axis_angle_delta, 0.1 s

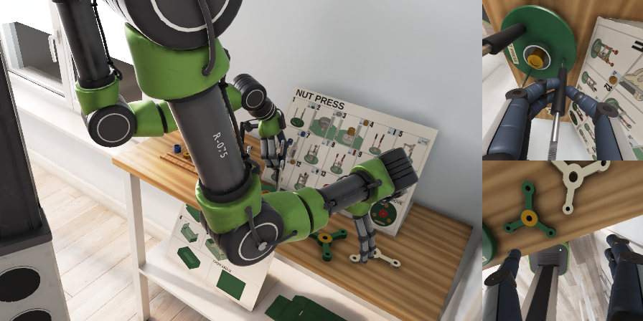R 530 -147 99, 0 0 -100, 13 -99 0, 126, tips 0 -75 146, 12 74 147, -12 74 147. L 558 142 120, 12 -36 -93, 91 42 -5, 7, tips 0 12 145, 12 -12 145, -12 -12 147. Base. Camera -88 -629 770, 47 70 -55, 85 -52 7

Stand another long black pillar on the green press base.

right position: 0.0 0.0 0.0; index: 0.0 0.0 0.0
left position: 0.0 0.0 -3.7; rotation: -0.93 -0.35 0.06 1.1; gripper: 0.0; thumb: 0.0 -0.9 -0.3; index: 0.0 0.7 -0.3; middle: 0.0 1.2 -0.6
base: 0.0 0.0 0.0
